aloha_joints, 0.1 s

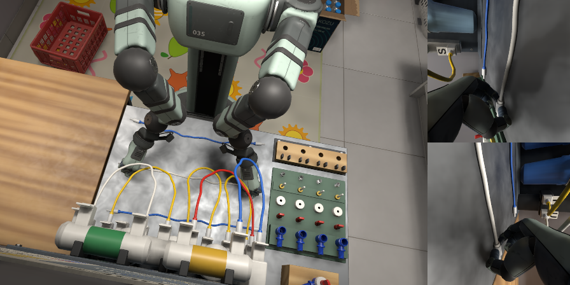R joints 102 -13 23 110 68 32 24, 466 -203 0, 4 -57 -82, 100 3 3, 3, tips 14 28 90, 15 49 91, 6 37 60, -8 34 53. L joints 102 -9 23 111 69 33 25, 462 228 0, 1 58 -82, -100 -3 -3, 2, tips 14 -28 89, 15 -49 91, 6 -37 60, -8 -34 53. Torso joints 725. Base. Camera 752 38 956, -41 3 -91, -16 98 10
[1.772, -0.159, 0.395, 1.930, 1.210, 0.571, 0.435, 0.03, 0.014, -0.028, 0.089, 0.015, -0.049, 0.091, 0.006, -0.037, 0.060, -0.008, -0.034, 0.053, 1.781, -0.219, 0.407, 1.914, 1.192, 0.560, 0.411, 0.03, 0.014, 0.028, 0.090, 0.015, 0.049, 0.091, 0.006, 0.037, 0.060, -0.008, 0.034, 0.053, 0.725, 0.000, 0.000, 0.000]

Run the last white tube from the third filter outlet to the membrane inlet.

[1.759, -0.196, 0.385, 1.970, 1.297, 0.611, 0.585, 0.00, 0.016, -0.043, 0.082, 0.018, -0.035, 0.084, 0.006, -0.037, 0.058, -0.008, -0.034, 0.051, 1.770, -0.257, 0.401, 1.949, 1.283, 0.590, 0.560, 0.00, 0.016, 0.043, 0.082, 0.018, 0.035, 0.083, 0.006, 0.037, 0.058, -0.008, 0.034, 0.052, 0.725, 0.000, 0.000, 0.000]
